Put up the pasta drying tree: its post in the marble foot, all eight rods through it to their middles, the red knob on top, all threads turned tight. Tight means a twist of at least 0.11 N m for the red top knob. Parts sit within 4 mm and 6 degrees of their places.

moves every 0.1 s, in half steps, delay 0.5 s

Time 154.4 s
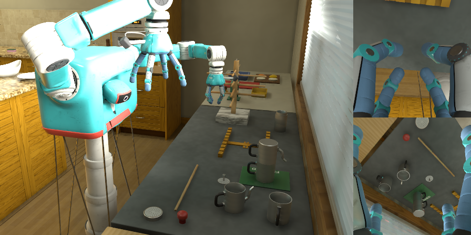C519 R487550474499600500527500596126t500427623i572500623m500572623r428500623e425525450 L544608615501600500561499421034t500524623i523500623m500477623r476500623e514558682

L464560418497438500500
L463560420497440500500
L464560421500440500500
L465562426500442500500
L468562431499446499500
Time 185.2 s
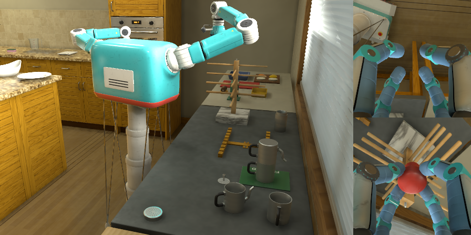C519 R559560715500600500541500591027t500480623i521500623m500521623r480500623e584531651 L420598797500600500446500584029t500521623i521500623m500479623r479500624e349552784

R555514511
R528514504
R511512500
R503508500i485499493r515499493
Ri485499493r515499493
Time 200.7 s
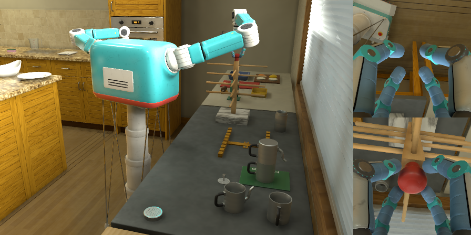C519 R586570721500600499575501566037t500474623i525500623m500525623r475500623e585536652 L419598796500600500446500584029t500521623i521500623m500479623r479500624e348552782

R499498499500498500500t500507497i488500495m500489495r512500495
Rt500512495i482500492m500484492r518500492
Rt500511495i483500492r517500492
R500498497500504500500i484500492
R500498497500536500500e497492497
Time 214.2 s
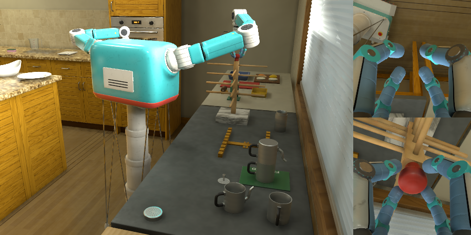C519 R586570721500600499560501580036t500475623i525500623m500525623r475500623e585537651 L419598796500600500446500584029t500521623i521500623m500479623r479500624e348552782

Rt500511494i482500491m500482492r517500491
Rr516500492
R499496499500502500500t500510495m500484493
R499496499500536500500
R499498499500580500500i484500493e497490500
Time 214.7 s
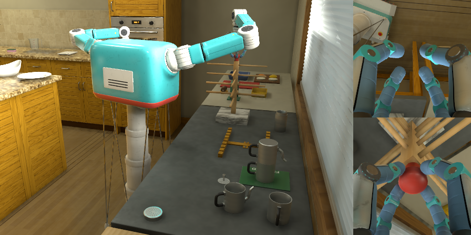C519 R586570721499600499519501598030t500480624i522500624m500523623r479500624e586538652 L419598796500600500446500584029t500521623i521500623m500479623r479500624e348552782

R499498499500602500500
R499496499500608500500
R501496499500608500500
R501498499500608500500e497490497
R499498499500608500500
R497498497500608500500
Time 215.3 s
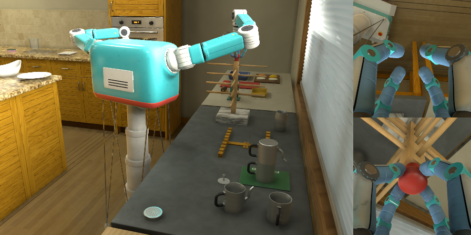C519 R586570721500600499547501588027t500480622i521500623m500521622r480500623e585537652 L419598796500600500446500584029t500521623i521500623m500479623r479500624e348552782

R499498499500608500500
R500498497500608500500e496488496
R499498499501608499500
R499498499501608499500
R500498497500608500500
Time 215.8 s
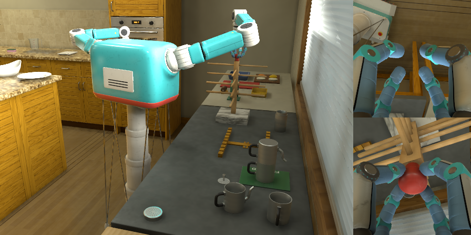C519 R586570721499600499600501506027t500480622i521500623m500521622r480500623e585535651 L419598796500600500446500584029t500521623i521500623m500479623r479500624e348552782

R500498497500610500500
R499498499500608500500
R499498499500606500500e496488498
R500498497500464500500
hold
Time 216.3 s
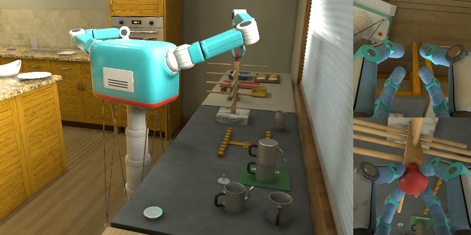C519 R586570721500600499557499418027t500480622i521500623m500521622r480500623e584533651 L419598796500600500446500584029t500521623i521500623m500479623r479500624e348552782

hold
hold
hold
R499500499500520500500
R499500499500538500500
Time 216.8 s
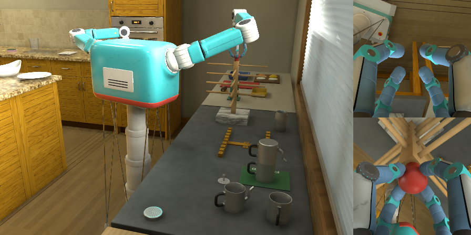C519 R586570721500600499496499400027t500480622i521500623m500521622r480500623e583531650 L419598796500600500446500584029t500521623i521500623m500479623r479500624e348552782

R500498500500528500500
hold
hold
hold
R500500497t500505498i492501497m500492497r508501497
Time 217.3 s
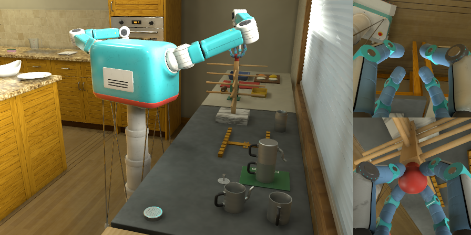C519 R586570721500600499508499400027t500480622i521500623m500521622r480500623e584532650 L419598796500600500446500584029t500521623i521500623m500479623r479500624e348552782

Rt500501500i499500500m500499500r501500500
R500498497500502500500t500498500i501500500m500501500r499500500
Rt500497500i503500500m500503500r497500500
R499500499t500496500i504500500m500504500r496500500
Rt500492500i508500500m500508500r491500500
Rt500492500i508500500r491500500
Rm500506500
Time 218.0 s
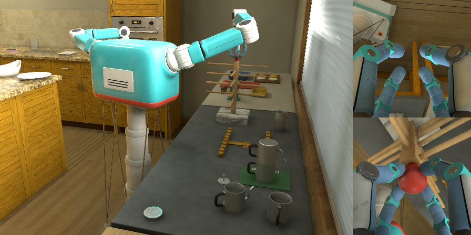C519 R586570721500600499496499400028t500480623i521500623m500522623r479500623e584532650 L419598796500600500446500584029t500521623i521500623m500479623r479500624e348552782

hold
hold
R499492499
R499482499
R497474497
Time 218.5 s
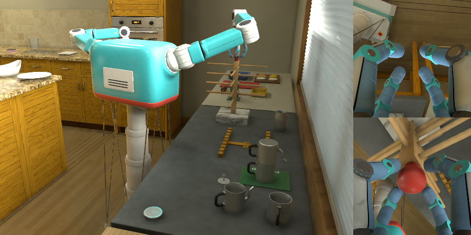C519 R586570721500600499496499400043t500472623i528500623m500528623r472500623e584532650 L419598796500600500446500584029t500521623i521500623m500479623r479500624e348552782

R492466497t500499500
R480462494
R465464489
R448470483
R433476478
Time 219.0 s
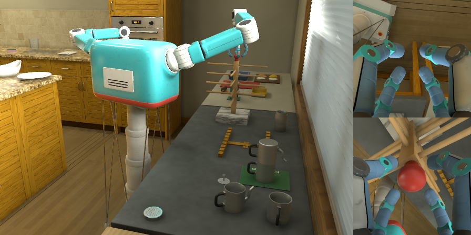C519 R586569721499600499496499400049t500469623i531500623m500531623r468500623e583531651 L419598796500600500446500584029t500521623i521500623m500479623r479500624e348552782

R427484478
R434490480
R448492483
R464494488
R479496492
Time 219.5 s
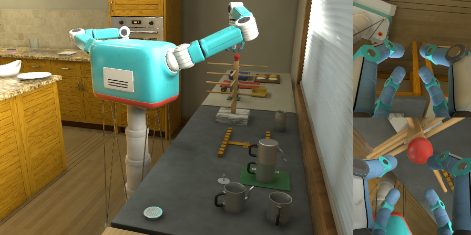C519 R579560719500600499496499400050t500468623i531500623m500532623r468500623e582528650 L419598796500600500446500584029t500521623i521500623m500479623r479500624e348552782

hold
hold
hold
R499498499
hold
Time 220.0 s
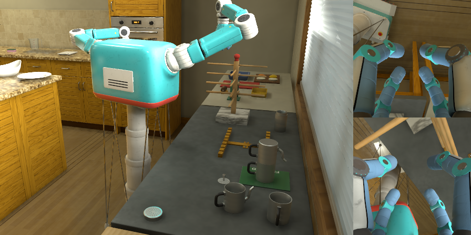C519 R563558715500600499496499400050t500468623i531500623m500532623r468500623e581526648 L419598796500600500446500584029t500521623i521500623m500479623r479500624e348552782

hold
hold
hold
hold
hold
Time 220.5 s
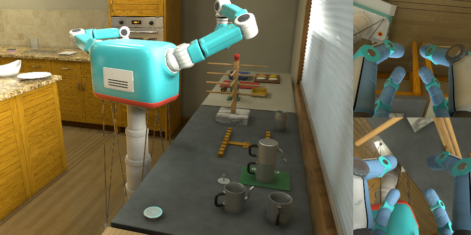C519 R562558714500600499496499400050t500468623i531500623m500532623r468500623e581526648 L419598796500600500446500584029t500521623i521500623m500479623r479500624e348552782

hold
hold
hold
hold
hold
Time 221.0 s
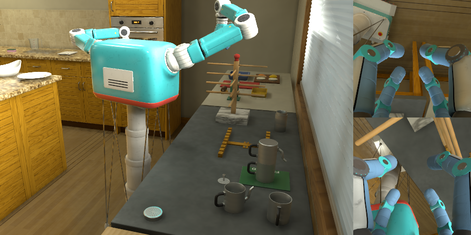C519 R562558714500600499496499400050t500468623i531500623m500532623r468500623e581526648 L419598796500600500446500584029t500521623i521500623m500479623r479500624e348552782

done
